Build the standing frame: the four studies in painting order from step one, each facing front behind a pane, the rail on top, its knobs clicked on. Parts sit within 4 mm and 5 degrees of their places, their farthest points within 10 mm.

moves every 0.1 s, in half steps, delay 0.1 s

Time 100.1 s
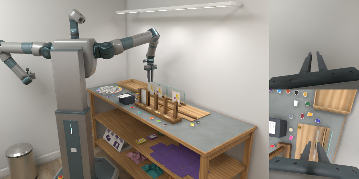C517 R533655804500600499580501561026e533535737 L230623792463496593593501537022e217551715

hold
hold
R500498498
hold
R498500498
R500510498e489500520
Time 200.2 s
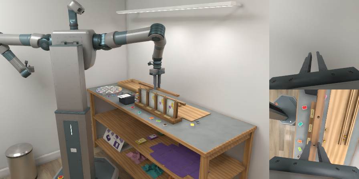C517 R540642700500600500581500559028e534523633 L230606792463496593593501537022e217534715

R498522500
hold
hold
hold
hold
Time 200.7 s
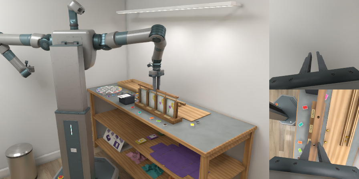C517 R539646700500600500581500559028e535525634 L231606792463496593593501537022e217534715

R498486498
R498478500500502498500
R496484500500502496500
R496498502
R496506500498500496500
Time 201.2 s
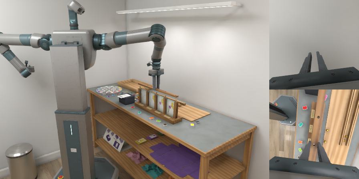C517 R539644700501600500581499558028e534524633 L231606792463496593593501537022e217534715

hold
hold
hold
hold
hold
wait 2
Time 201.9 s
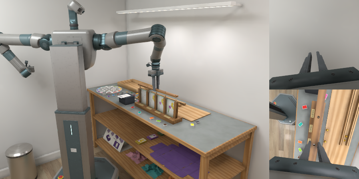C517 R539645700502600499581499558028e535525634 L231606792463496593593501537022e217534715

R500498498
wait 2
R500500498
R502504496502500502500
R504510496504500502500
R504512496
R504512498
R502512498
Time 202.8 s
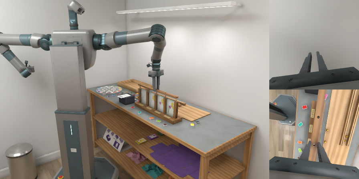C517 R539646700501600501581499558028e535525634 L231606792463496593593501537022e217534715

R500514498
R498514498
R498514498
R498516500
R498520498
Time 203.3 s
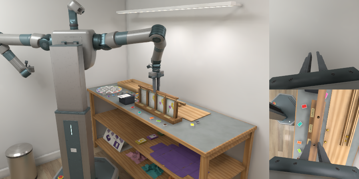C517 R539648700502600501581498558028e536525635 L230606792463496593593501537022e217534715

R498524498
R500528498
R500528498
R500528498
R500526498
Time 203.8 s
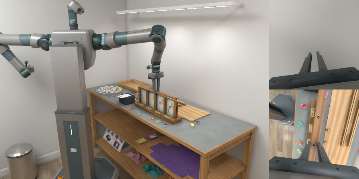C517 R539650700502600501581498558028e537526636 L230606792463496593593501537022e217535715

R502500498
hold
hold
hold
hold
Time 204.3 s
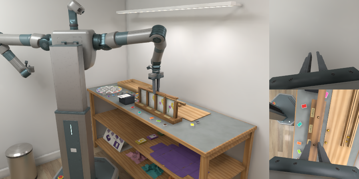C517 R539651700501600501581499558028e537526637 L231606792463496593593501537022e217534715

hold
R500500500502502500518
hold
hold
L500500498
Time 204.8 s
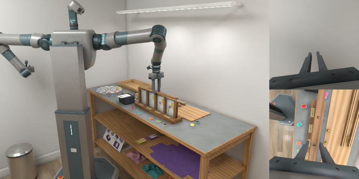C517 R539651700501600501581498558046e537526636 L231606792463496593593501537022e217534715

R498494498
R498488498
R500482498
R500480498
R502482498
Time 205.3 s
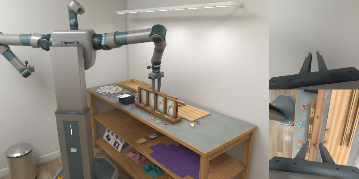C517 R539649700501600501582498558046e536525636 L231606792463496593593501537022e217534715

hold
hold
hold
R500500498500500500467
hold
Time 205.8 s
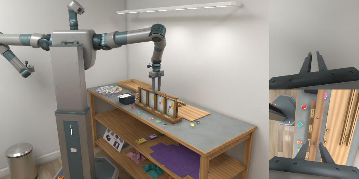C517 R540647700501600501582498558046e535524635 L231606792463496593593501537022e217534715

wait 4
R500502500
R500508500
R500516500
R500520498
R500526498
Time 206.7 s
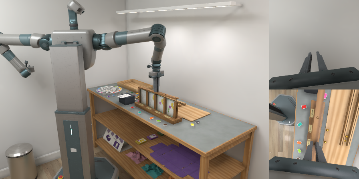C517 R540648700502600501582498558013e536525635 L230606792463496593593501537022e217534715

R500532498
R502538496500500502500
R502544496
R502550496
R502556494500500504500
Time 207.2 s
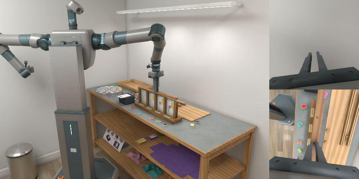C517 R539648700503600500582498558013e536525636 L229607792463496593593500537022e217535716

R502558494
hold
R510506500500500502500 L510494500
hold
hold
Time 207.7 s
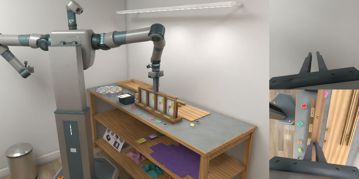C517 R539648700502600499582499558013e537525637 L230607792463496593593500537022e217535716

hold
hold
hold
R502502500
hold
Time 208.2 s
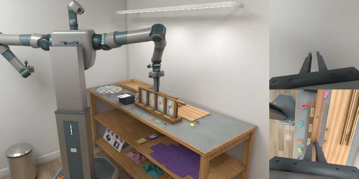C517 R540648700502600499582499558013e536525637 L230607792463496593593501537022e217535715

R500500500
R500488498
R500472498
R497460484
R496458464
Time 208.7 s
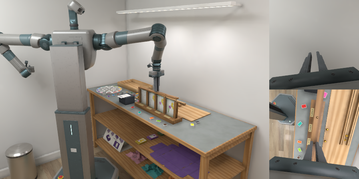C517 R540646700502600500582499558013e536524636 L231606792463496593593501537022e217535715

R491470430e457464440
R489488397e445460427 L500500498
R488506373e439460425
R490520359e437462429
R498534360500500500500e445472439
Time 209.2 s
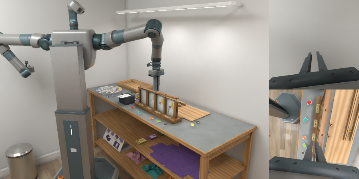C517 R539642684502600500582498558013e528517625 L231606792463496593593501537022e217535716

R508548362e456486452
R518562371
R525574381
R526570401
R523558423
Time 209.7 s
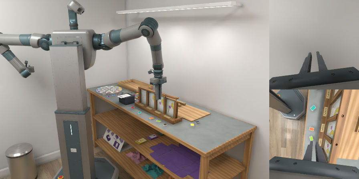C517 R541653658502600500582498558013e520514616 L230606792463496593593501537022e217535716

R516538449
R509520472
hold
hold
hold
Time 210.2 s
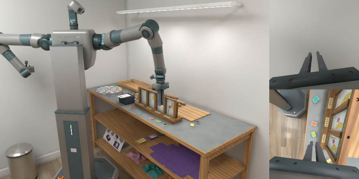C517 R544659650502600500582498558013e520517616 L231606792463496593593501537022e217535716

hold
hold
R500500502
R500500504
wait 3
R517500489504500502500e500500500
R533500477508500506500e498502498
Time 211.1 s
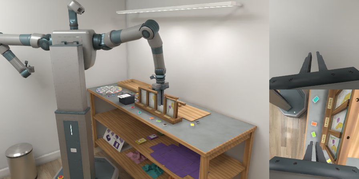C517 R544659650502600500582498558013e521517616 L231606792463496593593501537022e217535716

R554502462512500511500e481524471
R564502457517498513500e464550448
R572500453521498515500e451576432
R578500449527498519500e451604434
R589500444531498521500
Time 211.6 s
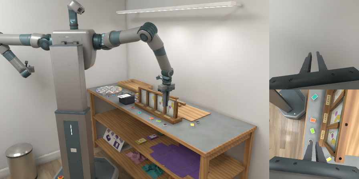C517 R553659644496600507581499558013e516523610 L231606792463496593593501537022e217535716

R590500458529498521500
R591500478525498517500e514614511
R586500506
R581502530
R564502545
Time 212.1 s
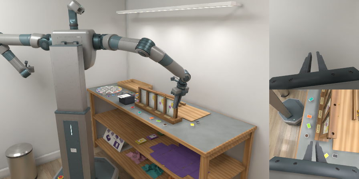C517 R570660637483595525581499559013e515546606 L231606791463496593593501537022e217535716

R544502550
R520500545
R500500540
R493498528
R493498518
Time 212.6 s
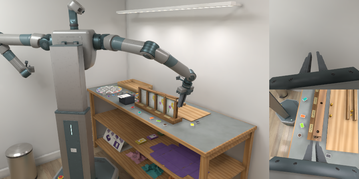C517 R579660645482595525581500559013e521549613 L231606792463496593593501537022e217535716

hold
hold
hold
hold
R496500502
R494498504
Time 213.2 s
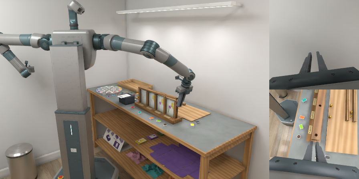C517 R578660648482595525581499559013e522548613 L231606792463496593593501537022e217535716

R492498506
R492498508
R494500510
R494500510
hold
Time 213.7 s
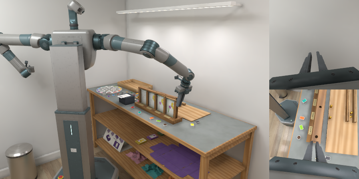C517 R577660648483595525581499559013e521547613 L231606791463496593593501537022e217535716

hold
hold
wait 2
R506488490
R515476481
R519454473
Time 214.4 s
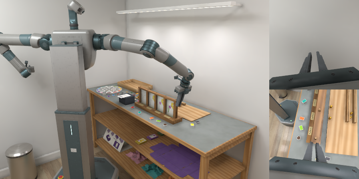C517 R576660649482595525581499559013e521547613 L231606791463496593593501537022e217535716

R517434475
R511406482
R500390500
R475406533496500498500e479424481
R451438568490500494500
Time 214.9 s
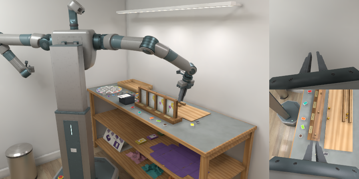C517 R579647645483595525581499559013e520540611 L231606791463496593593501537022e217535716

R430470595484500489500
R423488607483500487500
R419496612481500485500
R419500614481500485500e531420557
R417502614481500485500e541430570
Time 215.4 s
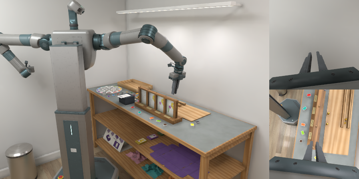C517 R568639661489598515581500559013e519522612 L231606791463496593593501537022e217535715

R419502610483500487500
R425504601485500487500
R436510587486500489500
R449524568
R464536548
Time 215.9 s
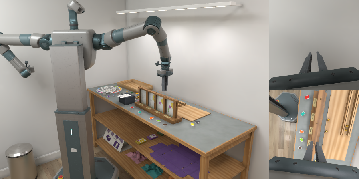C517 R553640682499600502581499559013e527512627 L231606792463496593593501537022e217535716

R477546529
R487548515
R494540506
R498528502
R498518500
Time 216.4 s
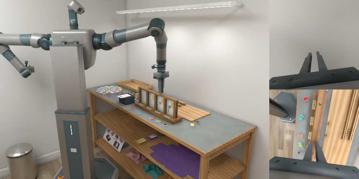C517 R548648688500600501581500559013e533516635 L231606792463496593593501537022e217535716

R500512500
R500512498e504512504
R500512498e504512504
R498514498e504512504
R498518498e506512506
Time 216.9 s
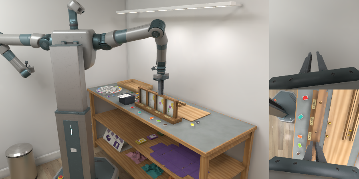C517 R548650689500600501581499559013e535518636 L231607792463496593593501537022e217535716

Re506512506
hold
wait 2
R502512498
R502506500
R504498500
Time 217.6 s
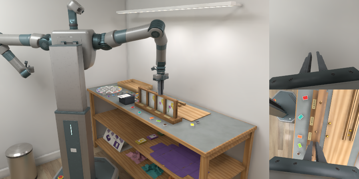C517 R547651688501600501581499559013e535518636 L230607792463496593593501537022e217535716

R504488500
R502468502
R496448508
R480442541500506500500
R462450578500512500523e511508519
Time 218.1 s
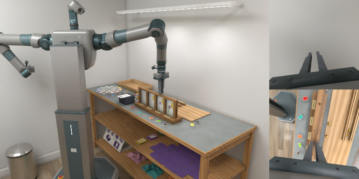C517 R548647689500600501581499559013e533516634 L231606792463496593593501537022e217535716

R449468614500518500500e530534541
R442484636500520500500
R439496643500524500500
R437502645500526500500
R438508643500528500500
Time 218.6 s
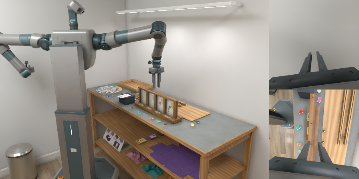C517 R539641709500600500587500550036e538521642 L231606792463496593593501537022e217535716

R436514643500530500500
R436524643502530500500
R438534641502532500500
R440548637502534500500
R440556633502536500500
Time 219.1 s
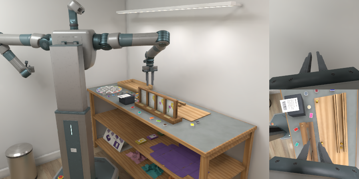C517 R527644737500600500595500532036e547537665 L231606792463496593593501537022e217535716

R442568630500536500500
R444576626502534500500e492590642
R445584622502532500500e482588639
R447588618502530498500e474582635
R447590616502528498500
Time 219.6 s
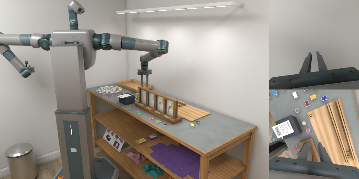C517 R516658763500600500600500509036e548555693 L231606792463496593593501537022e217535716

R449590616502528498500
R449590616502526500500
R451586610502522500500
R458574594502516500500
R469556571502512498500
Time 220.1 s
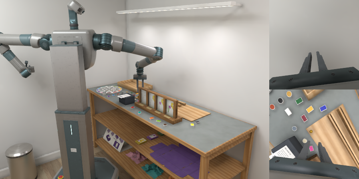C517 R505675786500600500599500490036e540572717 L231607792463496593593501537022e217535716

R480534543
hold
hold
hold
hold
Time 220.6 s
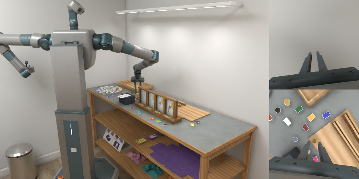C517 R501683796501600500599499485036e534578726 L230607792463496593593501537022e217535716

hold
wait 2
R502498496
hold
R502498496
hold
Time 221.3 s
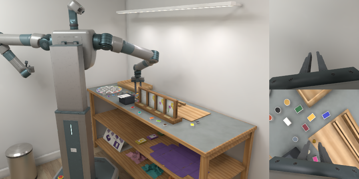C517 R501683796501600501599499485036e534578726 L231607792463496593593501537022e217535715

hold
R502514496
R502530494
R502542494
R500546494500500502500
R500542496
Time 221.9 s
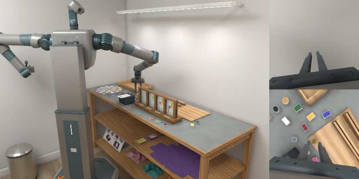C517 R501686795500600501599500485036e533580726 L231607792463496593593501537022e217535716

R500534496
R500522498500500500500
hold
hold
R502500498
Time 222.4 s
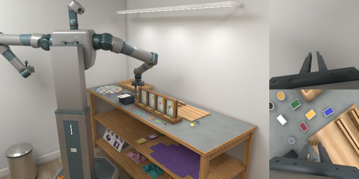C517 R501693795500600500599500485036e531583727 L231607792463496593593501537022e217535716

R502500498500500500464
hold
hold
R500498498
R500494498
R500478498
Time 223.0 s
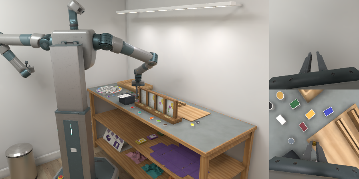C517 R502693795500600500599500485017e531583727 L231607792463496593593501537022e217535716

R500456494
R503426474
R504404448
R507394422e551430432
R508394404
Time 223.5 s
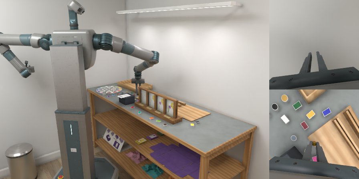C517 R502684792500600500599500485017e535578723 L231607792463496593593501537022e217535716

R511398392
R509400388
R509398388
R509398388
R511398388
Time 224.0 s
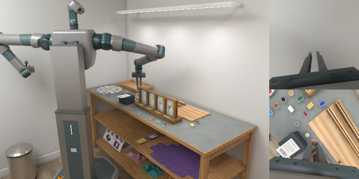C517 R504664773500600501599500485017e545564705 L231607792463496593593501537022e217535716

R511400388
R509406396
R508418406
R505446426
R504476448
